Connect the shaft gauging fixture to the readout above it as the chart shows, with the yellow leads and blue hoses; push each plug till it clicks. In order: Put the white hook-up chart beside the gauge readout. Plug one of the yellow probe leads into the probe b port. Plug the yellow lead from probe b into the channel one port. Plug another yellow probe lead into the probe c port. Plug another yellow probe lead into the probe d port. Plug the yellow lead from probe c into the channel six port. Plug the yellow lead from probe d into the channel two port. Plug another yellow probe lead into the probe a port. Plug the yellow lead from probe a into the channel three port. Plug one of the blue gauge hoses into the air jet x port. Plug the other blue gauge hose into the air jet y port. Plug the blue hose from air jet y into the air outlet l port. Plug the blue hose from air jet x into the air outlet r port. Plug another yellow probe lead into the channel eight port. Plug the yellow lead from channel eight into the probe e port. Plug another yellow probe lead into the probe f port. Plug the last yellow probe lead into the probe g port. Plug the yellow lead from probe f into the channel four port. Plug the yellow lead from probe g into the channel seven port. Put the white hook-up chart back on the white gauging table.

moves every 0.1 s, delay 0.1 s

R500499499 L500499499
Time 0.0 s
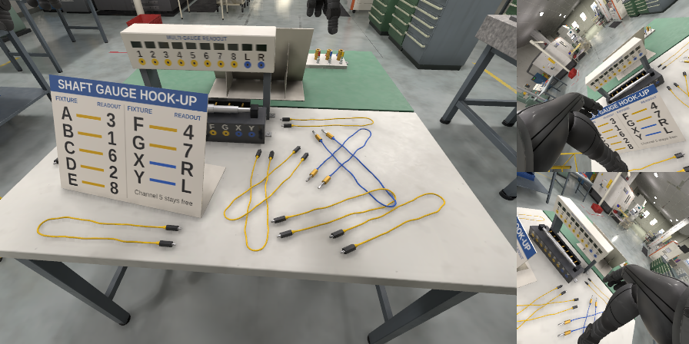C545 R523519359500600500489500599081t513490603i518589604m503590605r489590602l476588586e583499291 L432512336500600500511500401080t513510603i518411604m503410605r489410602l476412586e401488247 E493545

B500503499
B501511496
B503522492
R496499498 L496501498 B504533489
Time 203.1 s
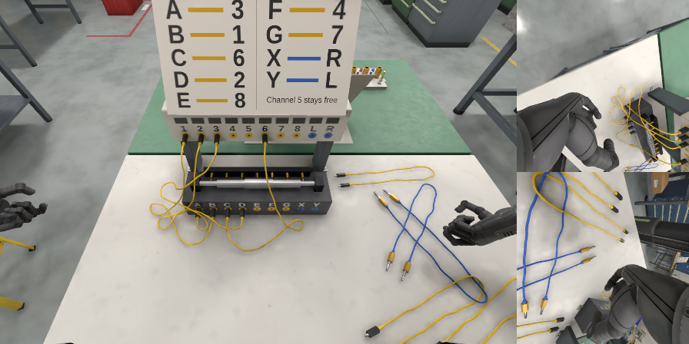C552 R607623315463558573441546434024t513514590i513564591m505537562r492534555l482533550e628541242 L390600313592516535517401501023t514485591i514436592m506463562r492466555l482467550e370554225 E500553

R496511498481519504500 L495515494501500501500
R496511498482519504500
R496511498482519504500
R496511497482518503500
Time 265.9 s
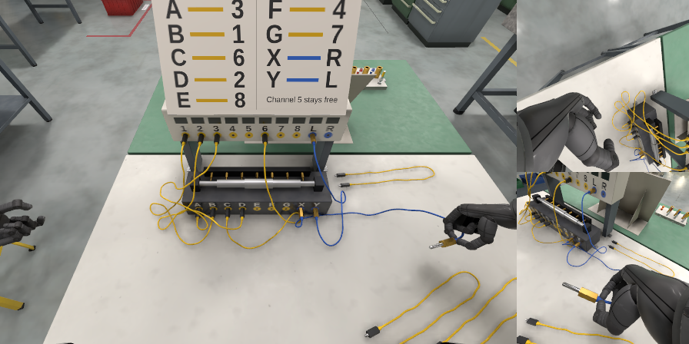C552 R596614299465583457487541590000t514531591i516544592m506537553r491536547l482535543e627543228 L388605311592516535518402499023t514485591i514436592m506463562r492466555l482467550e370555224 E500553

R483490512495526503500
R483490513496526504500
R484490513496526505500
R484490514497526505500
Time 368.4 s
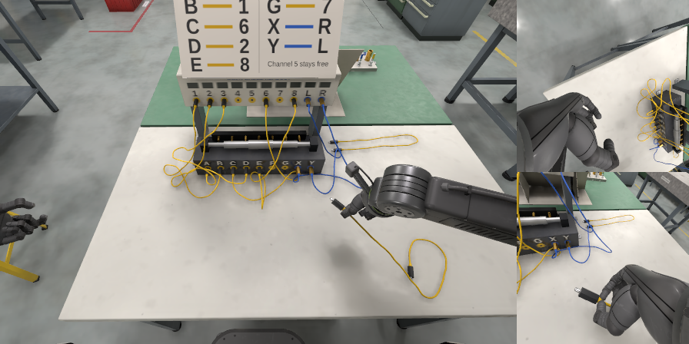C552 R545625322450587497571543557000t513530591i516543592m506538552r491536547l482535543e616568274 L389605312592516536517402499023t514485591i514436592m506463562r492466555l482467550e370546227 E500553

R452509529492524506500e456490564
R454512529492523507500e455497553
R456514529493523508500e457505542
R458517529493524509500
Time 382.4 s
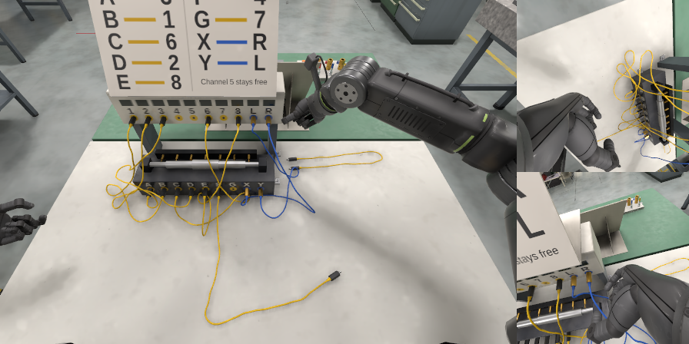C552 R516596369424565494534547581023t513514591i513564592m505537563r492534556l482532550e596561299 L389605312592516536517401499023t514485591i514436592m506463562r492466555l482467550e370545227 E500553

R522504519517483491500
R524510520517483491500
R526516521517484490500
R529524522516484489500
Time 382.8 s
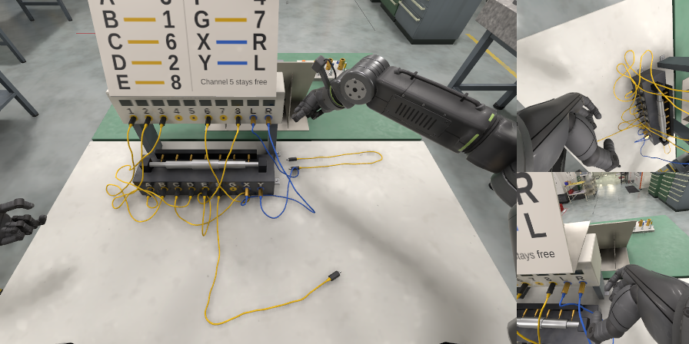C552 R523598375432573493521529593023t513514591i513564592m505537563r492534556l482532550e597562298 L389605312592516536517401499023t514485591i514436592m506463562r492466555l482467550e370545227 E500553

R531532522516485488500
R531543521515485487500
R531552519514486487500e492517501
R528561515511488488500
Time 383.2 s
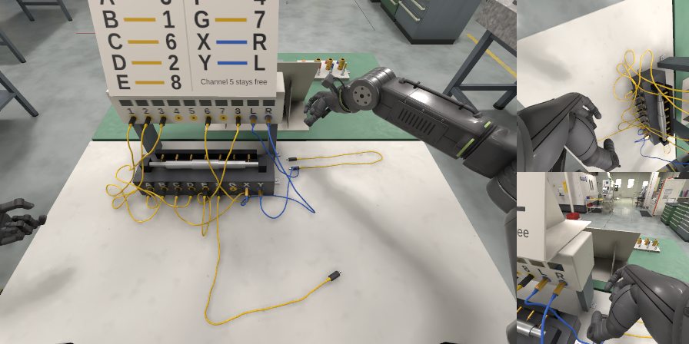C552 R532608383443582495507511599023t513514591i513564592m505537563r492534556l482532550e596566298 L389605311592516536517401499023t514485591i514436592m506463562r492466555l482467550e370545227 E500553

R525566511509491490500
R519569507507493491500
R514571502505495493500
R510570498503497494500
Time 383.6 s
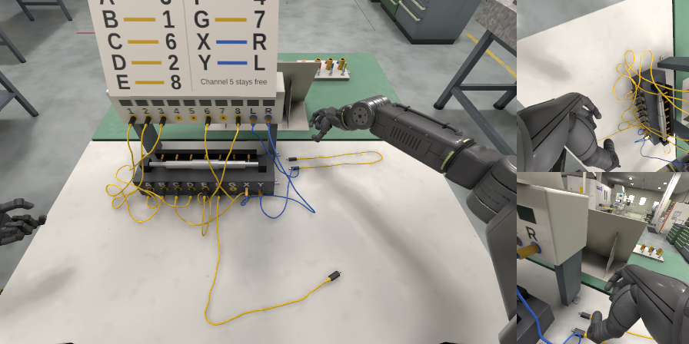C552 R540629387453588497497501600023t513514591i513564592m505537563r492534556l482532550e591575298 L389605311592516536517401499023t514485591i514436592m506463562r492466555l482467550e370545227 E500553

R507567495501499495500
R504559493501501496500
R502550492500501496500
R501533493
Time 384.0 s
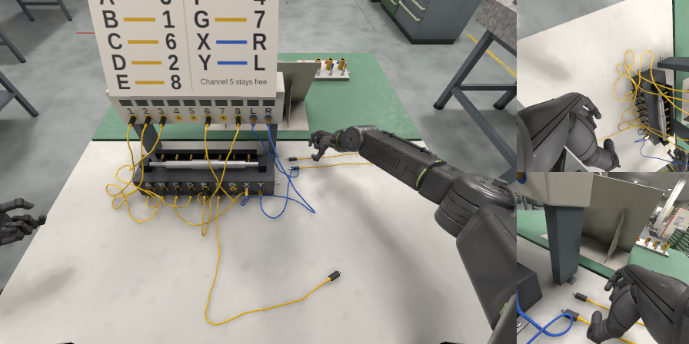C552 R542649386458591498495500600023t513514591i513564592m505537563r492534556l482532550e584584297 L389605311592516536517401499023t514485591i514436592m506463562r492466555l482467550e370545227 E500553

hold
hold
R501501498
hold
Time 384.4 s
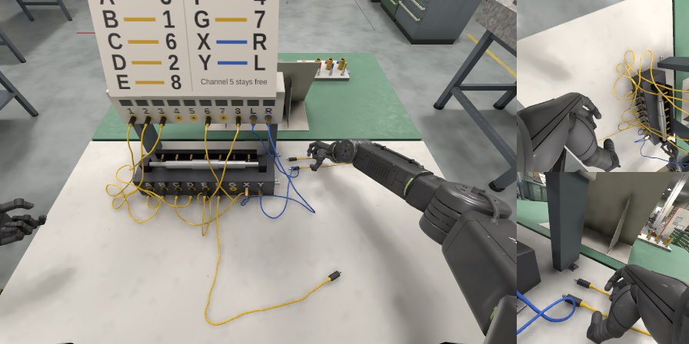C552 R542656385459591498495500600023t513514591i513564592m505537563r492534556l482532550e582586297 L389605311592516536517401499023t514485591i514436592m506463562r492466555l482467550e370545227 E500553

hold
hold
R495503499500499500500t501504500i501495500
R489507498500498500500
R484514498501495500500t500504500i500495500
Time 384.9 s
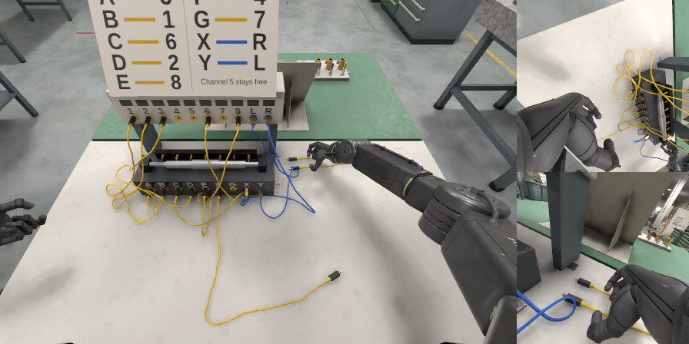C552 R541657385459591497494500600019t514517591i514561592m505537563r492534556l482532550e580586297 L389605311592516536517401499023t514485591i514436592m506463562r492466555l482467550e370545227 E500553

R484520498501494500500i501495500
R487523498i501495500
R492523498500497500500t500502500i500495500
R497516497t500503500i500495500
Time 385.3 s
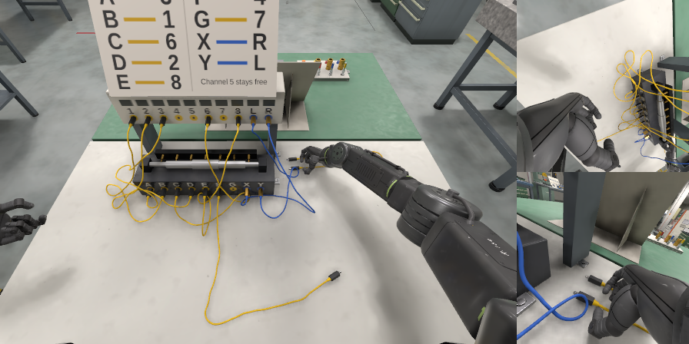C552 R537663385460591496489500599014t514519591i515555592m505537563r492534556l482532550e572590298 L389605311592516536517401499023t514485591i514436592m506463562r492466555l482467550e370545227 E500553

R499509497t501504500i500495500
Rt501504500i501495500
Rt501504500i501495500
Rt500504500i501495500
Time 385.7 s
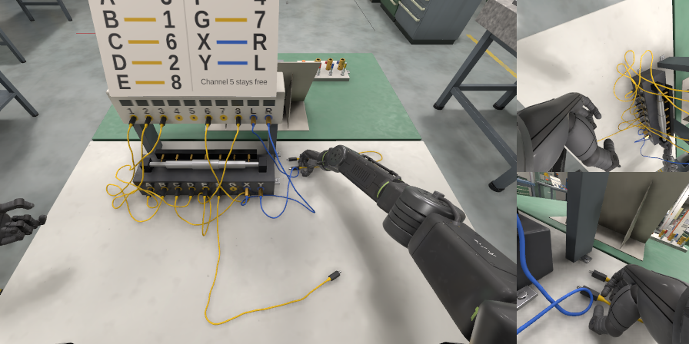C552 R536665384460591495489500599007t515524591i515549592m505537563r492534556l482532550e569591299 L389605312592516536517401499023t514485591i514436592m506463562r492466555l482467550e370545227 E500553

Rt499504500i500495500
Rt499504500i500495500
Ri500496500
Rt500504500
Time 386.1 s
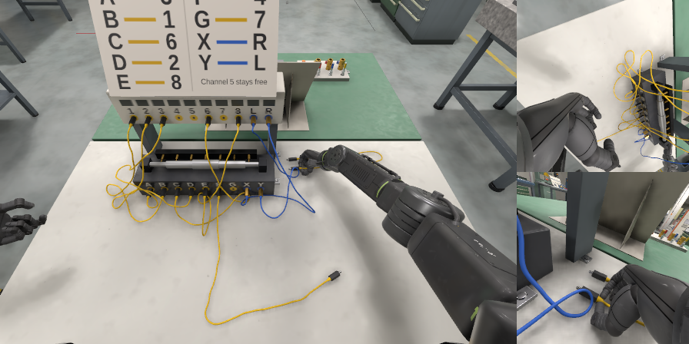C552 R536665385460591495489500599001t515527590i516544592m505537563r492534556l482532550e569591299 L389605312592516536517401499023t514485591i514436592m506463562r492466555l482467550e370546227 E500553

R501499499t500502499i501497498m500500499
R501493499t501508496i502491495m500500497r500500498l500501498
R501486499t501513493i503487491l501500498
R501479499t501512494i502488492m500500497r500500497e523488501
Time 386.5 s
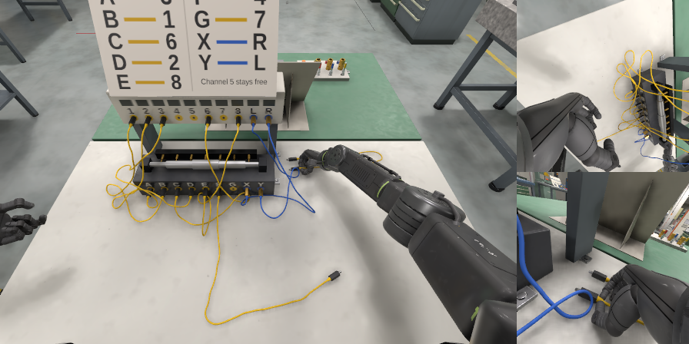C552 R536664384460591495489500599000t515529590i516543591m505537560r492534554l482533549e571591298 L389605312592516536517401499023t514485591i514436592m506463562r492466555l482467550e370545227 E500553

R501477498t501510496i502490494m500500497l501500498e523486501
R501482497t501511495i502489493r500500498
Rt501513494i502488492m500500497r500500498l500500498
Rt501512494i502489492r500500498l500500498
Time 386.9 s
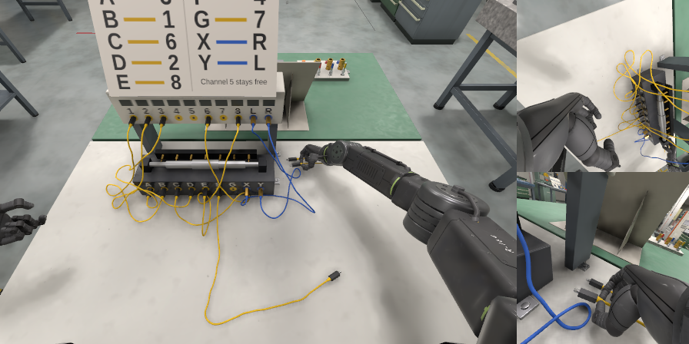C552 R536658384460591496489500599000t515529590i516542592m505537557r492534552l483533547e577587299 L389605311592516536517401499023t514485591i514436592m506463562r492466555l482467550e370545227 E500553

Rt501508497i501492495m500500497r500500498
Rt501506498i501493496r500500498l500500498
Rm500500498r500500498l500501498
Rt501507497m500501498r500501498
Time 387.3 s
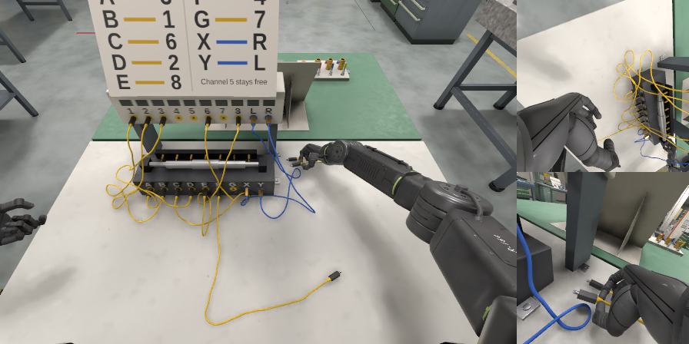C552 R536658384460591495489500599000t514529591i517543592m505537554r492534549l482533544e577587298 L389605311592516536517401499023t514485591i514436592m506463562r492466555l482467550e370545227 E500553

hold
hold
R500486499
R500472498500501500500r500501499l500501499
R498455495497505500500
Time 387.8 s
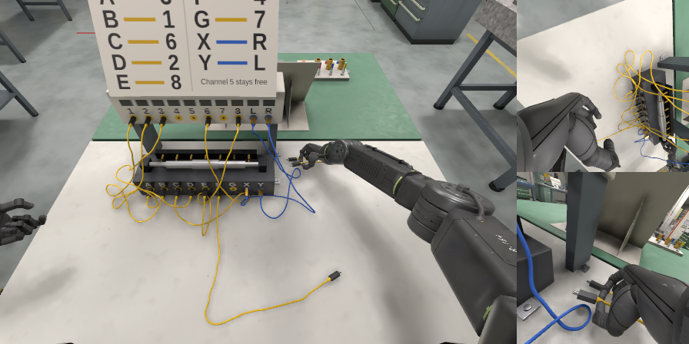C552 R536655384460591496489500599000t514529591i517543592m505538553r492535548l482534543e579585298 L389605311592516536517401499023t514485591i514436592m506463562r492466555l482467550e370545227 E500553

R495445491494510499500t501509496i501492494
R491442487490515498500t501510495i501490493r499501499
R488444484489518498500t502511494i502489492
R487453484489518498500t502512494i503488492e512473504
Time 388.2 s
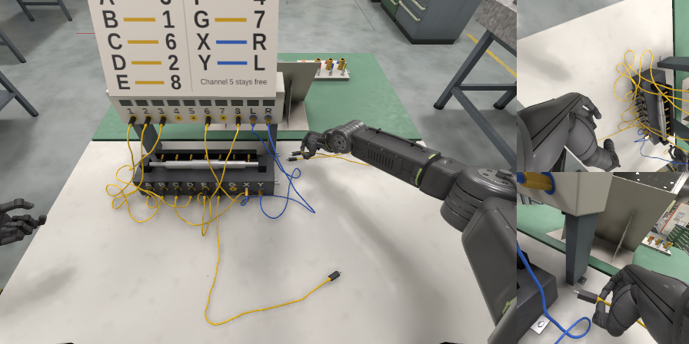C552 R533639381461592493502508600000t514529590i516542592m505538553r491536547l482535542e588575299 L389605311592516536517401499023t514485591i514436592m506463562r492466555l482467550e370545227 E500553

R488463485491516499500t502514493i503487491e506479505
R492476489494511499500i503487490
hold
R499495496498502500500
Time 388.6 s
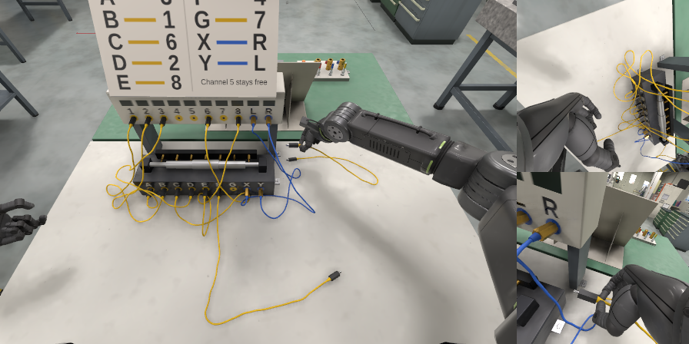C552 R530629378461592492516515598000t514529590i516542592m505538553r491536547l482535542e591570300 L389605312592516536517401499023t514485591i514436592m506463562r492466555l482467550e370546227 E500553

R501498498t501510495i502490493
Rt501507497i501493496
hold
hold
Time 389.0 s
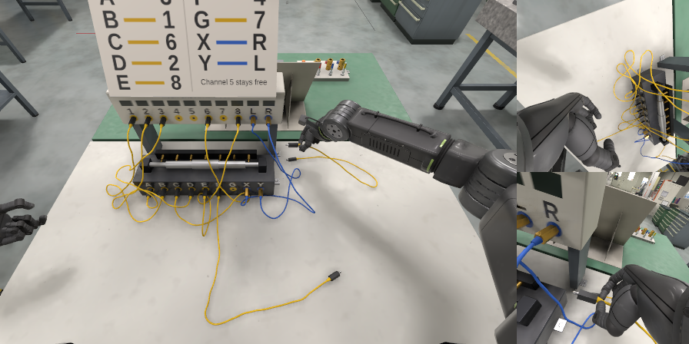C552 R530629378461591491516516597000t514529590i518542592m505538553r491536547l482535542e591570300 L389605311592516536517401499023t514485591i514436592m506463562r492466555l482467550e370546227 E500553

hold
R501495499e499497501 L501495499e500497501
R501488499e499489501 L501487499e500489501
R501477499e499480501 L501477499e500481500
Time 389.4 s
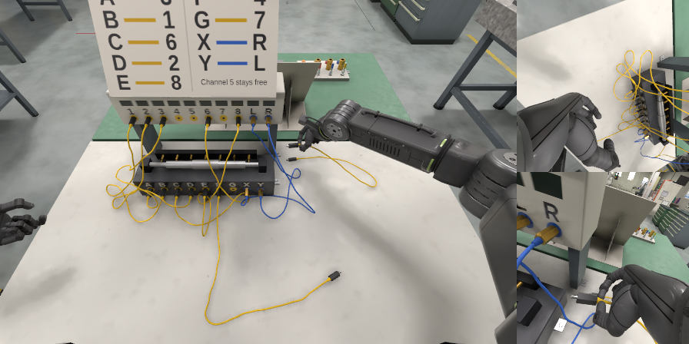C552 R530629378461591491516516597000t513529590i518542592m505538553r491536547l482535542e591570300 L389605311592516536517401499023t514485591i514436592m506463562r492466555l482467550e370545227 E500553

R501469499e500473501 L501469499e500474500
R501468499e500472501 L501468498e500473500
R501471498e499474501 L501471498e500475500
R501472498e499474500 L501472499e500474501
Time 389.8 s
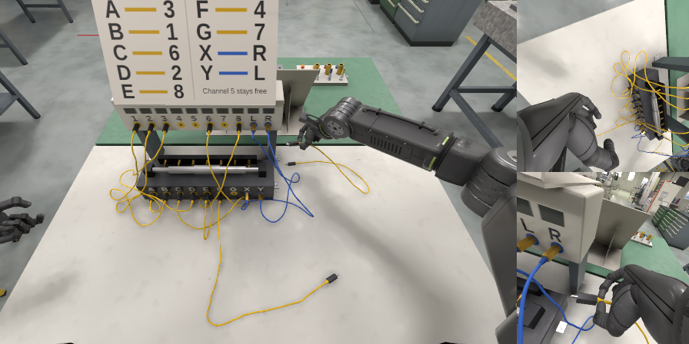C552 R530627378461591491516516597000t513529590i518542592m505538553r491536547l482535542e591569300 L389603311592516536517401499023t514485591i514436592m506463562r492466555l482467550e370545226 E500553

R501472499e499472500 L501471499e500473502
R501474499e498473501 L502473499e500472503
R501481499e497477501 L502480499e499476504
hold
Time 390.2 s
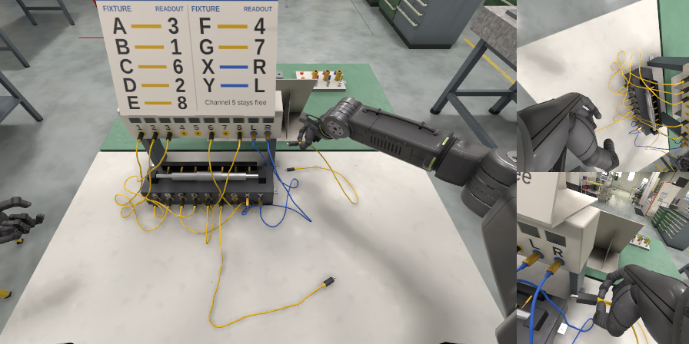C552 R530628378461591491516516597000t513529590i518542592m505538553r491536547l482535542e591569300 L389604311592516536517401499023t514485591i514436592m506463562r492466555l482467550e370545226 E500553

L501495499
hold
hold
hold
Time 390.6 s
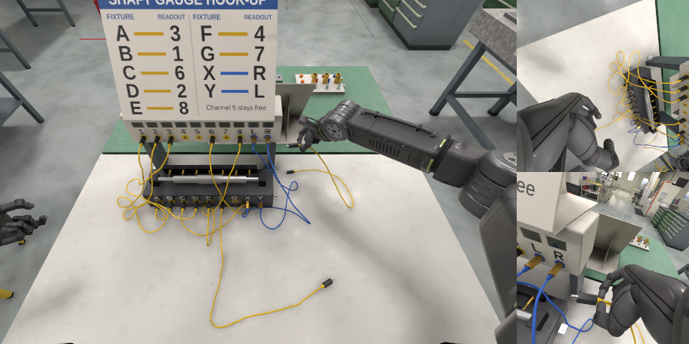C552 R530629378461591491516516597000t513529590i518542592m505538553r491536547l482535542e590570300 L389605311592516536517401499023t514485591i514436592m506463562r492466555l482467550e370546227 E500553

R497491494498504500500
R491484488495509500500
R484477481492514500500
R480474476490517501500
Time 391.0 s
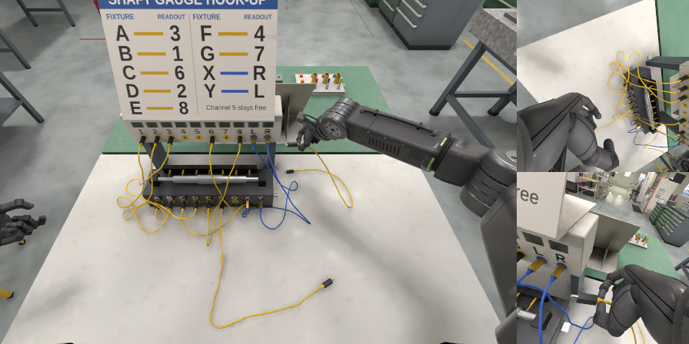C552 R528626375460591490523520595000t513529590i518542592m505538553r491536547l482535542e590568301 L389605311592516536517401499023t514485591i514436592m506463562r492466555l482467550e370546226 E500553

R475475471488520501500t502508496i499492494
R473477468487521502500t502510495i500491493
R470482465486522503500t502511494i500489492e486487512
R469487464486523504500t503512494i502488491e485482513
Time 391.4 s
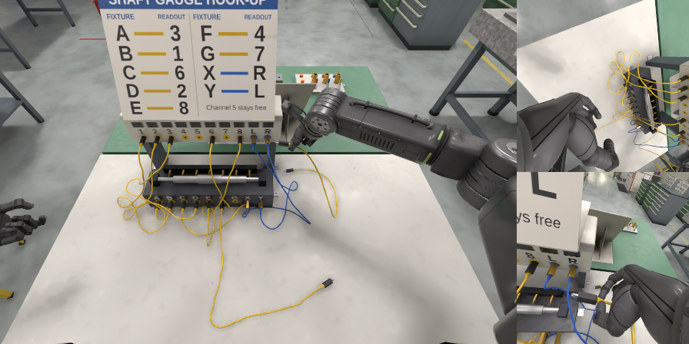C552 R519618366455589488543533584000t513529590i516542592m505538553r491536547l482535542e588566303 L389605311592516536517401499023t514485591i514436592m506463562r492466555l482467550e370546227 E500553

R468493463486523504500t503514493i503487490e482477515
R469498463487523505500e480477515
R468504464487523505500e481478513
R469509464487523506500e479483512
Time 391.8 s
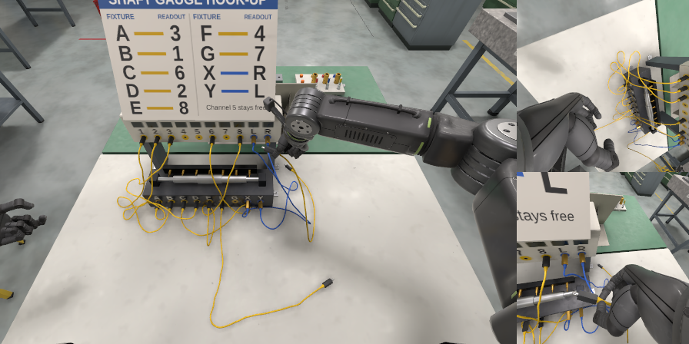C552 R509617355448584488560546566000t513530590i516542592m505538553r491536547l482535542e583559307 L389605311592516536517401499023t514485591i514436592m506463562r492466555l482467550e370546227 E500553

R469514465488523507500e478487511
R469520465488523508500e477491510
R470525467489523508500e477501508
R471530469489523509500e479513505
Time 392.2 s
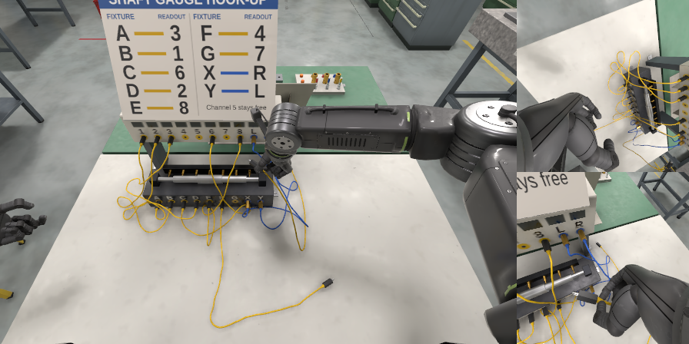C552 R498622345439578493569558543000t513530590i516542592m505538553r491536547l482535542e577556310 L389605311592516536517401499023t514485591i514436592m506463562r492466555l482467550e370546227 E500553

R472534471490523509500
R473538473491523510500t502510495i502490493e484537497
R475542477492523511500t502509496i502491494e485543494
R475545479493523511500t502506498i502493496e488563483
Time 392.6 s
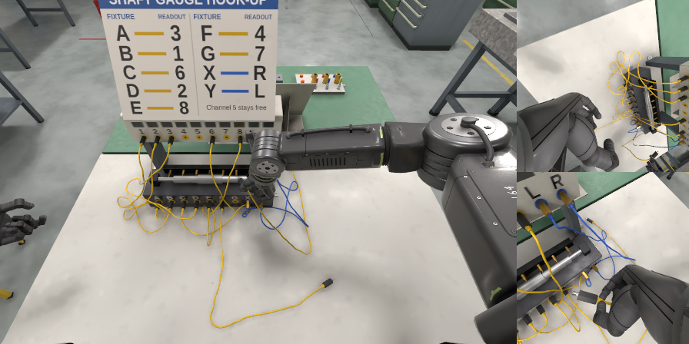C552 R489634337430571501570569518000t513530590i516542592m505538553r491536547l482535542e571565310 L389605311592516536517401499023t514485591i514436592m506463562r492466555l482467550e370546227 E500553

R477548483493523512500t502508497i501492495e489583468
R479551487494524512500t502510496i502490494e487594453
R484554493495524512500t503511494i503489492e483589446
R488558499496524512500t503512494i502488491e478574446
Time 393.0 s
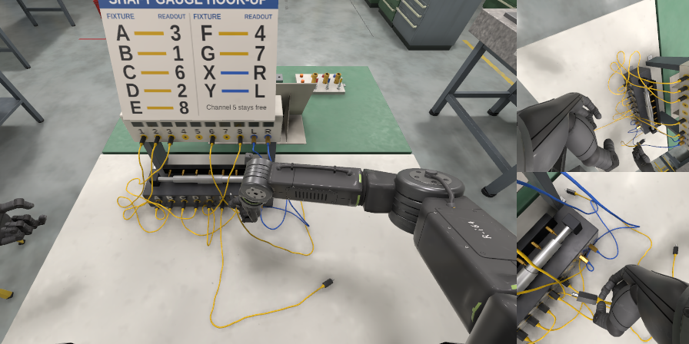C552 R480649333423562514563578496000t513529590i516542592m505538553r491536547l482535542e567591299 L389605311592516536517401499023t514485591i514436592m506463562r492466555l482467550e370546226 E500553

R492560506497524511500t503514493i503487490e476555454
R495560513498522510500t503514493
R497554517499516507500
R500545519500510505500
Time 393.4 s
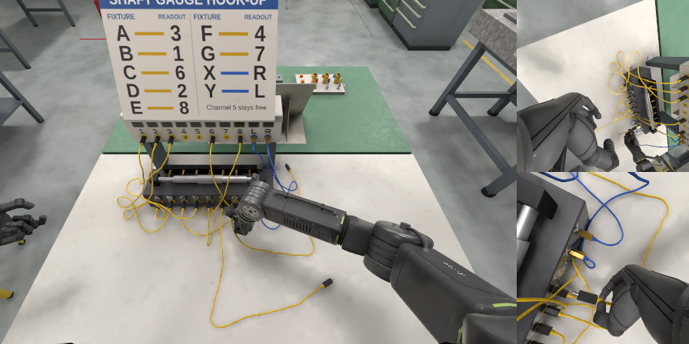C552 R478667337422555530551584479000t513530590i516542592m505538553r491536547l482535542e559606288 L389605312592516536517401499023t514485591i514436592m506463562r492466555l482467550e370546227 E500553

R501529514
hold
hold
Rt503512494i503488492
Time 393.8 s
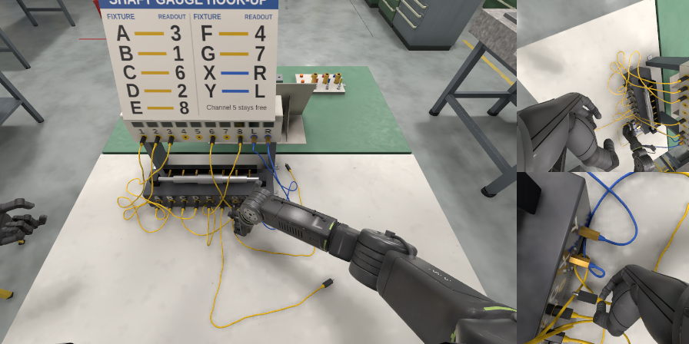C552 R478675341422553534548585478000t513530590i516542592m505538553r491536547l482535542e555607286 L389605312592516536517401499023t514485591i514436592m506463562r492466555l482467550e370546227 E500553

Rt502508497i502492495
Rt502507497i502493495
hold
hold
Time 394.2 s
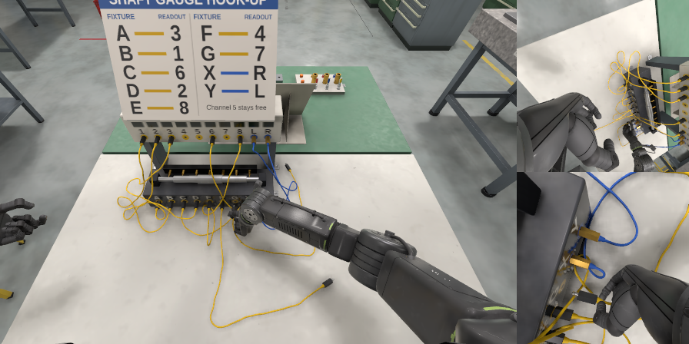C552 R478675341422553534548585478000t513529590i516543592m505538553r491536547l482535542e554607286 L389605312592516536517401499023t514485591i514436592m506463562r492466555l482467550e370546227 E500553

hold
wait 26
R502502502
R503504505
R503504508
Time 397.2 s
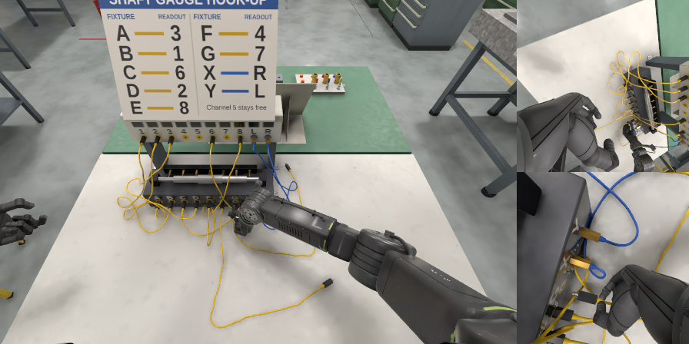C552 R478675342422553534548585478000t513529590i516543592m505538553r491536547l482535542e554607287 L389605312592516536517401499023t514485591i514436592m506463562r492466555l482467550e370546227 E500553

R503503510
R502501511
R502500511
R501499508
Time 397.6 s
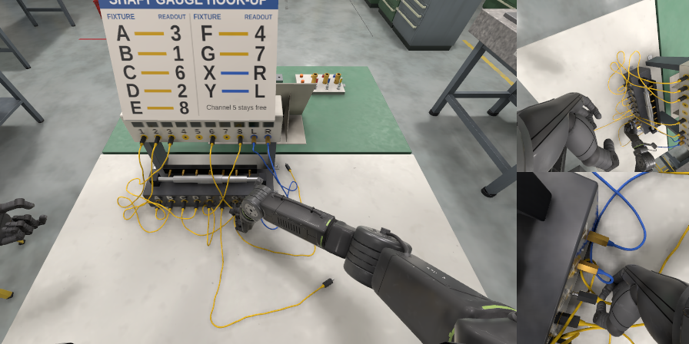C552 R478676345422553534548585478000t513529590i516543592m505538553r491536547l482535542e552606288 L389605312592516536517401499023t514485591i514436592m506463562r492466555l482467550e370546227 E500553

hold
Ri502492495
Rt502509496i502490494
Rt503510495i503489493
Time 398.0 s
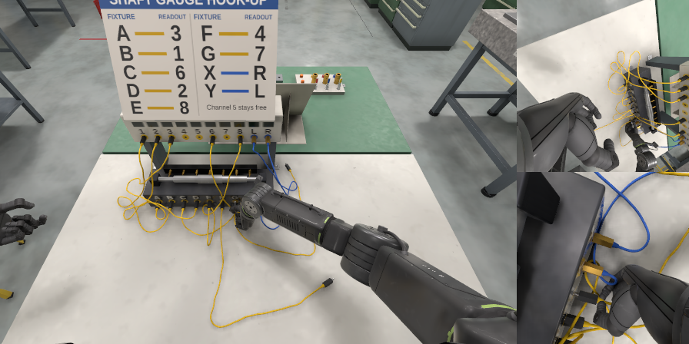C552 R478676347422553534548585478000t513530590i516543592m505538553r491536547l482535542e551605289 L389605312592516536517401499023t514485591i514436592m506463562r492466555l482467550e370546227 E500553

Rt503512494i503488492
Rt503513494i503487491
Rt503514493i503486490
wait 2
R501499501
R500499503
R500499506
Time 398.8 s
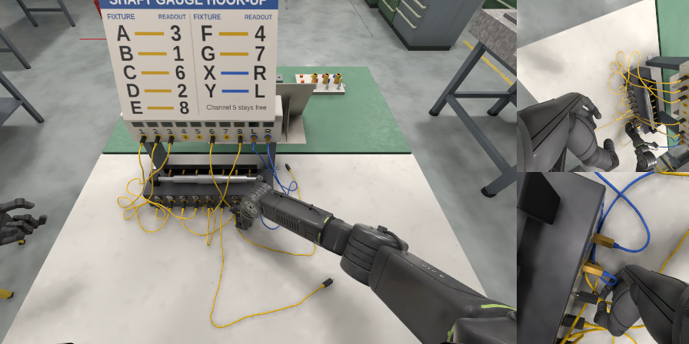C552 R478676347422553534548585478000t512530590i516543592m505538553r491536547l482535542e551605289 L389605312592516536517401499023t514485591i514436592m506463562r492466555l482467550e370546227 E500553

R500498509
R501498511
R500498511
hold
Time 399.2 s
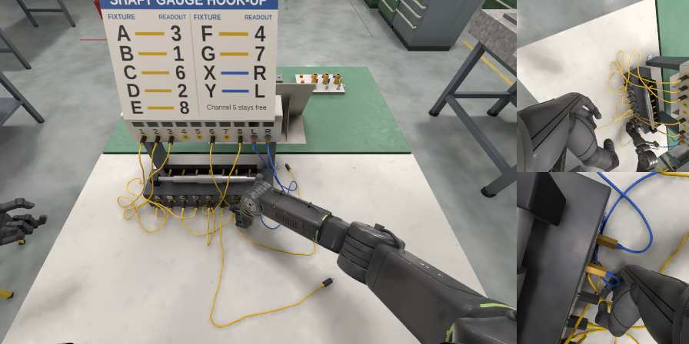C552 R478676349422553534548585477000t511531590i516543592m505538553r491536547l482535542e549605290 L389605312592516536517401499023t514485591i514436592m506463562r492466555l482467550e370546228 E500553

hold
hold
hold
R501499506
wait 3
R501499498t505510495i503489492r500500501l500500501 L506496502500502503500
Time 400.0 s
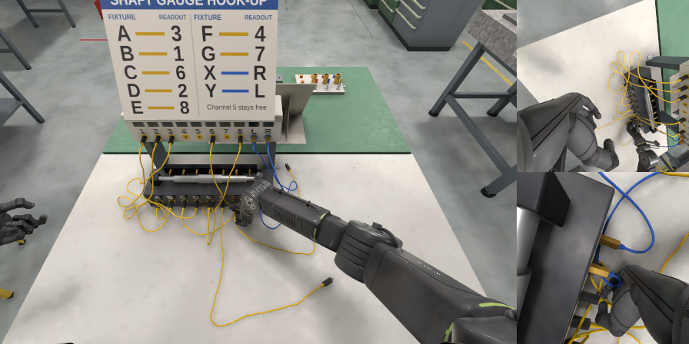C552 R478676350422553534548585477000t511531590i516543592m505538553r491536547l482535542e548604291 L389605312592516536517401499023t514485591i514436592m506463562r492466555l482467550e370546228 E500553

R501499490t504500499i500501497m500499504r501498502l501498502 L513493504500504506500
R501500481t503488501i498516500m500499507r500499504l501499504 L525491505501507512500
R501499473t501486502i497520500m500500507r500499505l500499504e518508491 L538492506502509516500
R505492466t500486502i498520501m500500505r500499504l500499504e526508490 L552494504503511520500
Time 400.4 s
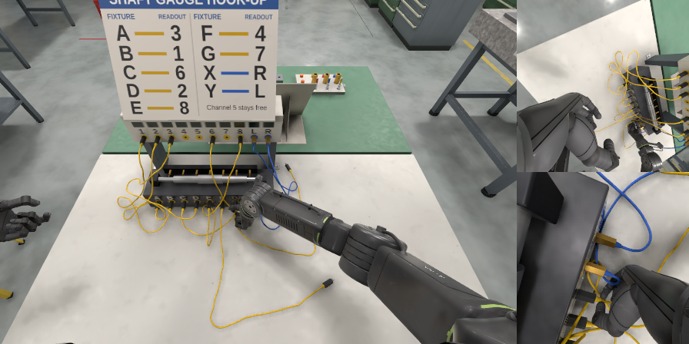C552 R478676344422553534548585478011t514522591i514555592m506537559r491535551l482534546e552606287 L395604312592525530527404498023t514485591i514436592m506463562r492466555l482467550e370545226 E500553

R509481464i499510500m500500504r500500502l500500502e532508488 L563496505504512521500
R516465467500500502500t500497499i500503500r500500502l500500501e538510481 L570499506505512520500
R524451473501500503500r500500502l500500501e542510475 L574502509505512519500
R532442479502500506500e548508472 L575505509505511517500
